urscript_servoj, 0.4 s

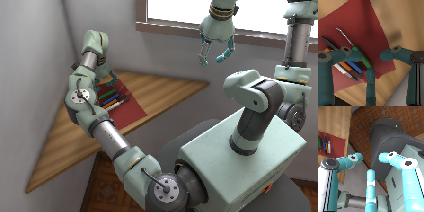R joints 146 32 -92 110 -78 122 53, 284 -121 1243, 0 0 -100, -97 23 0, 35, tips 0 -26 146, 22 13 147, -22 13 147. L joints 89 9 -89 52 -127 107 9, 644 77 902, 4 0 -100, 100 1 4, 35, tips 0 26 132, 22 -13 132, -21 -13 132. Torso joints 321. Base. Camera -146 413 1858, 47 -39 -79, -59 -81 4
servoj([2.5517, 0.5610, -1.6041, 1.9277, -1.3571, 2.1345, 0.9209]) # right
rq_move(192) # right
set_thumb([0.000, -0.026, 0.146]) # right
set_index([0.022, 0.013, 0.147]) # right
set_middle([-0.022, 0.013, 0.147]) # right
servoj([1.5587, 0.1591, -1.5547, 0.9086, -2.2155, 1.8675, 0.1620]) # left
rq_move(192) # left
set_thumb([0.000, 0.026, 0.132]) # left
set_index([0.022, -0.013, 0.132]) # left
set_middle([-0.021, -0.013, 0.132]) # left
set_torso([0.321])
set_base([0.000, 0.000, 0.0000])

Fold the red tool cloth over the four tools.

rq_move(191) # right
set_thumb([0.000, -0.027, 0.147]) # right
servoj([1.5592, 0.1593, -1.5540, 0.9093, -2.2183, 1.8574, 0.1589]) # left
set_index([0.022, -0.013, 0.133]) # left
set_middle([-0.022, -0.013, 0.132]) # left
